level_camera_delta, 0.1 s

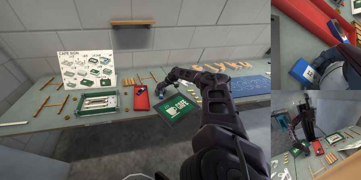R 197 509 517, 17 98 -3, -97 17 18, 23, tips 13 23 104, 20 58 105, 5 58 104, -8 35 49, -18 35 44. Base. Head -28 42. Camera 1350, 0 67 74, 100 0 0

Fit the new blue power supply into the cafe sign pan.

R500489500500500500485t502524491i498487496m500488496r500500500l500500500
